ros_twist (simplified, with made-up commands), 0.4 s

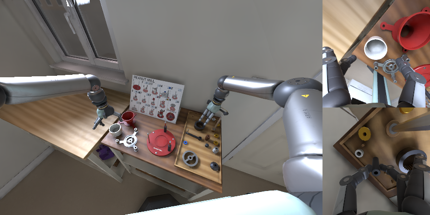R 611 -442 62, 1 0 -100, -52 85 -1, 13, tips 0 -17 144, 23 91 139, 0 13 145, -23 86 142. L 606 258 118, 0 -1 -100, 18 -98 1, 96, tips 0 58 145, 23 -99 132, 0 -56 146, -23 -102 129. Base. Camera 137 -11 693, 70 -9 -71, -13 -99 0

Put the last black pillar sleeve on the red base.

right_twist: {linear: {x: -0.001, y: 0.010, z: 0.049}, angular: {x: 0.00, y: 0.00, z: -0.02}}
right_gripper: {position: 0.000}
right_thumb: {thumb_x: 0.000, thumb_y: 0.000, thumb_z: 0.000}
right_index: {index_x: 0.000, index_y: -0.008, index_z: 0.005}
right_middle: {middle_x: 0.000, middle_y: 0.000, middle_z: 0.000}
right_ring: {ring_x: 0.000, ring_y: -0.001, ring_z: 0.002}
left_twist: {linear: {x: 0.000, y: 0.000, z: 0.000}, angular: {x: 0.00, y: 0.00, z: 0.00}}
left_gripper: {position: 0.096}
left_thumb: {thumb_x: 0.000, thumb_y: 0.000, thumb_z: 0.000}
left_index: {index_x: 0.000, index_y: 0.000, index_z: 0.000}
left_middle: {middle_x: 0.000, middle_y: 0.000, middle_z: 0.000}
left_ring: {ring_x: 0.000, ring_y: 0.000, ring_z: 0.000}
cmd_vel: {linear: {x: 0.000, y: 0.000}, angular: {z: 0.000}}
